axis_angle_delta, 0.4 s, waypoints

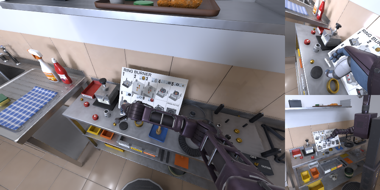R 455 121 146, -2 20 -98, 91 40 6, 33, tips 13 19 104, 20 65 105, 5 65 105, -8 34 55, -18 33 50. Base. Camera 130 3 681, 67 4 -74, 5 -100 0

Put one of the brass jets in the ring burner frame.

position: 1.7 8.4 -9.8; rotation: -0.86 -0.16 0.47 12.8; gripper: 3.5; thumb: -0.1 -0.4 0.1; index: 0.0 -0.2 0.0; middle: 0.0 -0.3 0.0; ring: 0.0 0.0 0.1; little: 0.0 0.0 -0.1
base: 0.0 0.0 0.0
